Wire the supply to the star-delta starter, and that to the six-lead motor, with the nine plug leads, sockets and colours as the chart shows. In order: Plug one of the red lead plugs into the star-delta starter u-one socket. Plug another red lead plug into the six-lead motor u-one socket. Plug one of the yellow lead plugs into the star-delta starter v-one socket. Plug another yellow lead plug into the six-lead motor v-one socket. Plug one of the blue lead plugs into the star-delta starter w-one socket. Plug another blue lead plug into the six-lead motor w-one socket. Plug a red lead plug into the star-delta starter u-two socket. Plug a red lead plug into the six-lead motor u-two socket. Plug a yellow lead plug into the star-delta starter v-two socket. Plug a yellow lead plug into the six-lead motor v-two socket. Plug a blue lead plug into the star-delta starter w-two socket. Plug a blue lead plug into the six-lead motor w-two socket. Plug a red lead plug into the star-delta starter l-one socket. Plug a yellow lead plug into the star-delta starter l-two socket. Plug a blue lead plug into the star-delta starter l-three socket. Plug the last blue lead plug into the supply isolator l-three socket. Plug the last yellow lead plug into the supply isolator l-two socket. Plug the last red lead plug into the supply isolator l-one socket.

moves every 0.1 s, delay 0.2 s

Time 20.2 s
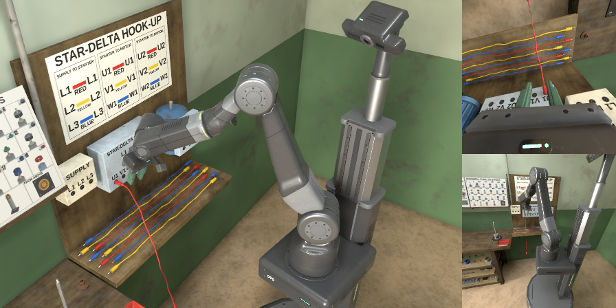C535 R426724533466593515436489424029e517623496

R550519484481516501540
R545527487480517501540
R541533489479518501539
R538535491478519501500
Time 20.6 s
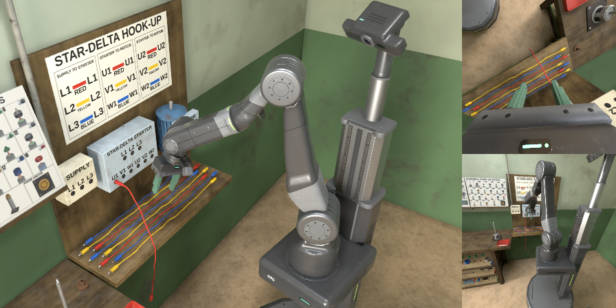C535 R449730526466594497421470446061e533617495

R537536492478519501500
R537537492478518501500
R535538491478518501500
R528541493479519501500
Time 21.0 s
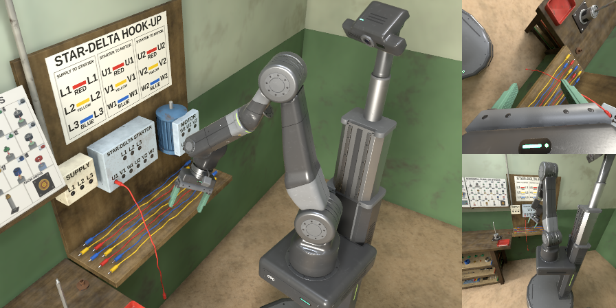C535 R465746522460589477412456483089e533618500

R519546496479519501500
R508552499479518501500
R499558502479517501500
R492562503480517501500
